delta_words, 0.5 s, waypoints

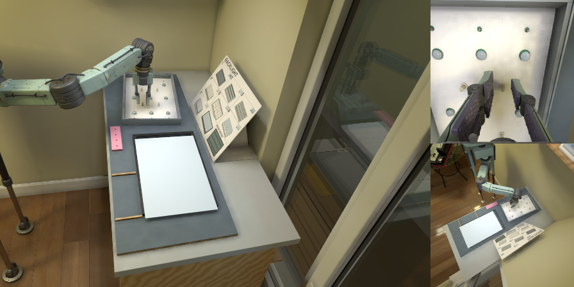R -217 845 1301, 0 100 0, -98 0 -20, 28. Base. Camera 913, 8 63 77, 99 -13 0

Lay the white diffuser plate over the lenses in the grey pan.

R right 51 up 5 near 176 ccw 17 open 22 B500500500
